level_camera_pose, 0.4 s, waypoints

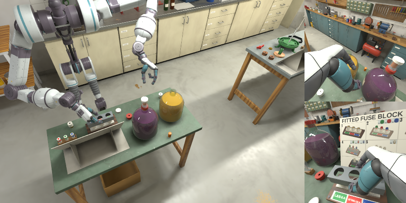R -372 1079 821, 56 78 27, 43 0 -90, 31, tips 21 23 153, 22 92 154, 9 56 79. L -14 880 1003, -13 75 -65, -98 1 20, 23, tips 21 -27 154, 22 -88 155, 8 -54 93. Base. Camera 1185, 1 74 68, 100 -1 0
R407770455556578527543500410031t500500500i500500500m500500500 L496720501487575435402501520023t500500500i500500500m500500500 B500500500

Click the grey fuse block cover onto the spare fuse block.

R407777455556578527544500410014t502529493i504471493 L496720501487575435402501521024m501500499
